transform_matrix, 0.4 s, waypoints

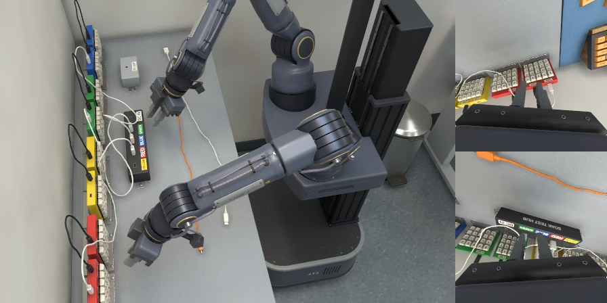R 532 -31 98, 55 1 -84, -31 93 -19, 23. L 614 432 160, 55 -1 -83, 32 93 20, 19. Base. Camera 492 912 1123, -12 -60 -79, -98 19 0
right matrix: -0.779 -0.310 0.545 0.532 -0.365 0.931 0.007 -0.031 -0.510 -0.193 -0.838 0.098; gripper: 0.023
left matrix: -0.770 0.321 0.551 0.614 0.376 0.926 -0.014 0.432 -0.515 0.197 -0.834 0.160; gripper: 0.019
base: 0.000 0.000 0.000

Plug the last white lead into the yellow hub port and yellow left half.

right matrix: -0.692 -0.627 0.358 0.502 -0.690 0.721 -0.070 -0.149 -0.214 -0.295 -0.931 0.098
left matrix: -0.672 0.644 0.366 0.541 0.708 0.704 0.060 0.372 -0.219 0.300 -0.929 0.158
